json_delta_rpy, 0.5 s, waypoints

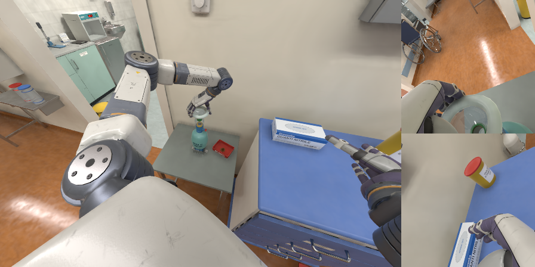R 499 -47 1275, 64 75 -19, 68 -66 -33, 96, tips 15 -12 123, 21 106 124, 4 106 125, -13 107 122, -28 104 102. L 499 480 1066, 1 -1 -100, 72 -70 1, 90, tips 14 11 123, 21 -95 124, 4 -92 125, -13 -93 122, -28 -88 109. Base. Head 46 48. Camera 105 57 1530, 46 49 -74, 72 -69 0

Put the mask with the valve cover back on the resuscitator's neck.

{"right": {"position": {"x": -0.4, "y": 0.2, "z": 0.2}}, "left": {"position": {"x": -0.6, "y": 0.9, "z": -23.9}, "rotation": {"roll": -0.5, "pitch": -0.5, "yaw": -1.0}, "grip": 0.78, "thumb": {"thumb_x": -1.3, "thumb_y": -29.7, "thumb_z": 4.1}, "index": {"index_x": 0.0, "index_y": 15.3, "index_z": 1.4}, "middle": {"middle_x": 0.0, "middle_y": 9.8, "middle_z": -0.8}, "ring": {"ring_x": 0.7, "ring_y": 4.2, "ring_z": 0.2}, "little": {"little_x": 1.0, "little_y": 1.8, "little_z": 0.6}}, "base": {"forward": 0.1, "left": -0.2, "turn_left": 0.0}, "head": {"pan": -0.1, "tilt": -0.1}}
